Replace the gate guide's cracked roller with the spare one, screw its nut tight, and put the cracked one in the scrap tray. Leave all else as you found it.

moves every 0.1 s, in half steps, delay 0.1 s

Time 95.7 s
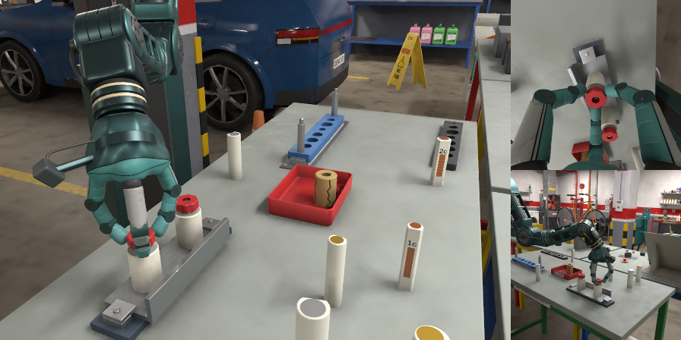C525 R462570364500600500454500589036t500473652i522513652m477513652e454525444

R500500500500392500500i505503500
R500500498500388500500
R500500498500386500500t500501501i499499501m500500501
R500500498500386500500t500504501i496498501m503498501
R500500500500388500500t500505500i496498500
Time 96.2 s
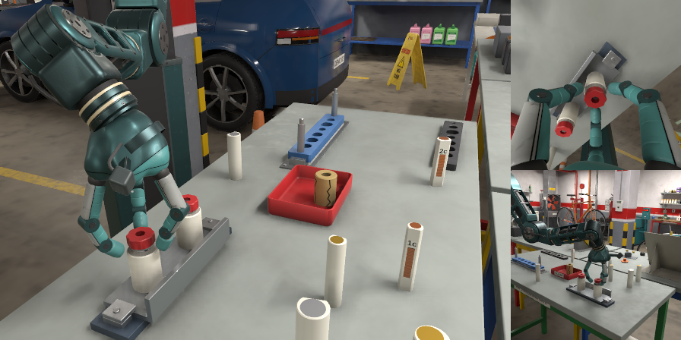C525 R462570364499600500400499509043t500470653i526515653m474515652e450517431

R500498500500410500500t500506500i495497500m504498500
R502498500502438500500t500506500i495497500m505497500
R502500500502468500500t500506498i492495497m508496497
Rt500514494i482490491m517490492
R498500500500528500500t500509496i488493494m511494495
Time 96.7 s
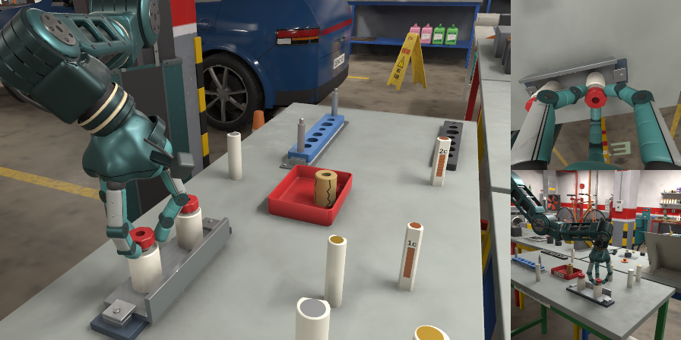C525 R462570363500600500408500460029t500478652i520512652m480511652e450509422

R498500500500568500500i490494495
R498498502500596500500t500507497
R498498502498608500500t500509496i488493494m511494495
R500500500498614500500t500511495i486492493m513492494
R500500502500614500500t500513495i484491492m515491493
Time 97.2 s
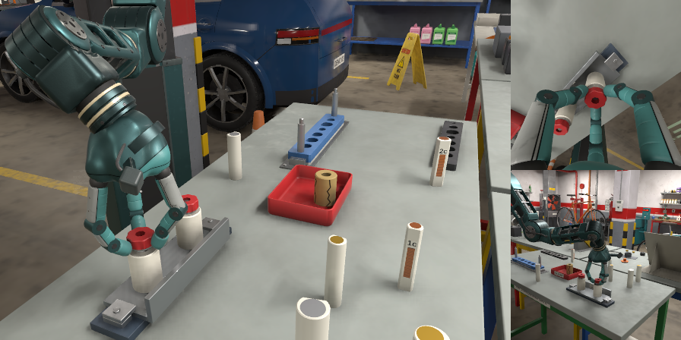C525 R462570363500600500408499539028t500478652i520511652m481511652e450520436

R500498502500614500500t500513495i484490492m516491492
R500498502498612500500t500511495i485491493m514492493
R500498500498592500500t500505498i494496498m506497498
R500498500498564500500t500499500i501500500m499500500
R500498500498534502500t500499500m499501500
